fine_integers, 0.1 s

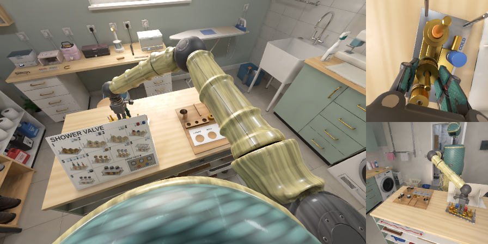R 802 178 930, -1 -1 -100, -97 25 1, 47. Base. Head -16 50. Camera 124 -21 1615, 61 -17 -77, -27 -96 0
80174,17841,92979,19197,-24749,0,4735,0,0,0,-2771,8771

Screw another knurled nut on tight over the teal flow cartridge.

80020,17573,92901,13072,-28443,149,3858,-4,1,2,-2768,8770
